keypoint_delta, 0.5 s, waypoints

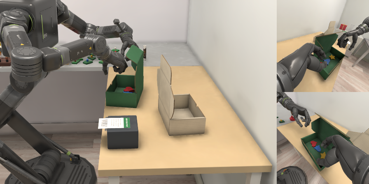R -112 499 1370, -17 89 42, 91 -2 41, 49, tips 15 15 124, 24 78 125, 6 79 125, -10 40 66, -22 39 60. L -66 499 1567, -36 62 -69, -82 15 56, 10, tips 15 -35 123, 23 -61 124, 6 -59 124, -10 -40 65, -21 -39 59. Base. Camera 1455, 0 40 92, 100 -1 0

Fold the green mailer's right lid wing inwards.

R515519359507444596524429572t500500500i500500500m500500500r500500500l500500500 L439480410516560588509561567t500503501i500499501m500498501r500500501l500500501 B500500500
